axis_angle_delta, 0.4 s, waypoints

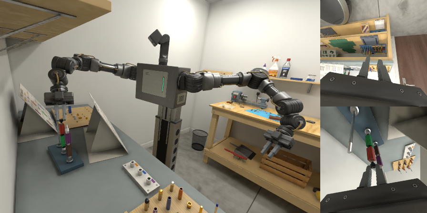R 677 -88 1069, 23 57 -79, -93 38 0, 13. L 94 702 974, 59 -32 -74, 54 84 7, 22. Base. Camera 917 616 1341, -79 -55 -28, -59 80 9

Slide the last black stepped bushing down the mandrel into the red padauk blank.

right position: 0.1 -0.1 -1.4; rotation: 0.70 -0.05 0.71 0.1; gripper: 1.0
left position: 0.0 0.0 0.0
base: 0.0 0.0 0.0
